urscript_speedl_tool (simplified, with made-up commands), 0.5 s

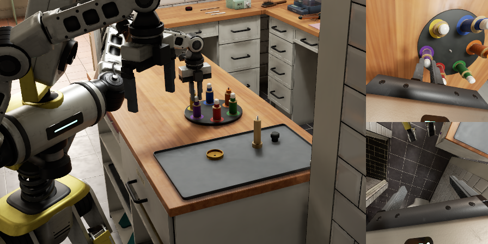R -85 416 1001, 0 100 0, 60 0 80, 110. L 11 753 1781, 1 100 0, 95 -1 30, 16. Base. Camera 848, -2 43 90, 100 5 0

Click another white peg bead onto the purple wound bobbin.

right: speedl(in_tool([0.000, 0.000, 0.000, 0.00, 0.00, 0.00]), a=5)
right: rq_move(0)
left: speedl(in_tool([0.000, 0.001, 0.026, 0.00, 0.00, 0.00]), a=5)
left: rq_move(255)
set_base([0.000, 0.000, 0.000])
